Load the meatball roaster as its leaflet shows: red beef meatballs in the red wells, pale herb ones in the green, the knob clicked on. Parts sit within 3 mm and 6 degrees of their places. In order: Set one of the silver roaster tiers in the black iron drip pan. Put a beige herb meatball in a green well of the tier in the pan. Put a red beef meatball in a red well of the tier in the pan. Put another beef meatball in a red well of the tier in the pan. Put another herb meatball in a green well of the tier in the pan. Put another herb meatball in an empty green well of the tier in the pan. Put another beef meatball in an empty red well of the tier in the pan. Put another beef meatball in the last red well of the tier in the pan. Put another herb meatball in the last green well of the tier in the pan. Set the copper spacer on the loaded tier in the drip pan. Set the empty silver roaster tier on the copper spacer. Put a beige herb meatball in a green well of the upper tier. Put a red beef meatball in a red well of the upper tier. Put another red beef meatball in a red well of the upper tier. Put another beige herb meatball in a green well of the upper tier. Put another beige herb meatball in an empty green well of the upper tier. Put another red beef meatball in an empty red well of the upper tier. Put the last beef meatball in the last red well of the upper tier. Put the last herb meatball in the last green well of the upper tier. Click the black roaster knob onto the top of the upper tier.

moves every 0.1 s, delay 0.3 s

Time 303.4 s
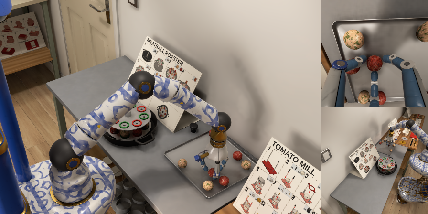C537 R553804539499600500495500600042t500472647i526515647m475514647e485698536

Rt500507497i490494495m509495496
R500498500
R498489502
R493480506i492495497
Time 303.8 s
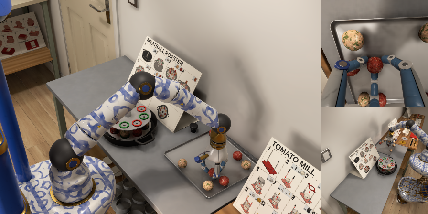C537 R553805539499600500495500600036t500475647i523514647m478513647e485698536

R482475516
R471475526e471477513
R463478533i491495496e467477515
R460482535t500508497i489494496m510495496e466478513
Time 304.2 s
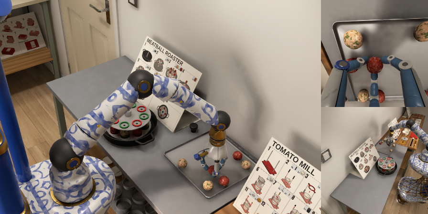C537 R552801540499600500496500600034t500475646i522513646m478512646e483696536

R459484536500499501500t500509496i488493495m511495495e467480511
R459485537m512494495e468483510
R459486537i488492495e469485509
R459487536e469487507
